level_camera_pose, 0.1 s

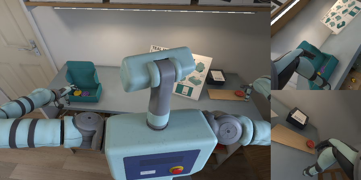R 670 693 639, 1 100 0, 54 -1 84, 69, tips 13 -2 105, 18 80 105, 4 80 106. L -368 651 601, 13 95 29, -36 32 -88, 81, tips 12 11 103, 18 -89 104, 3 -90 105. Base. Camera 820, -1 71 71, 100 1 0
R667673410501600500554499584069t500500500i500500500m500500500 L408663400513595529464532412081t500500500i500500500m500500500 B500500500

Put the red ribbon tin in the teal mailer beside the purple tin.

R668674410500600500554500584069 L409662400512595529464532412081i500500501m500501500
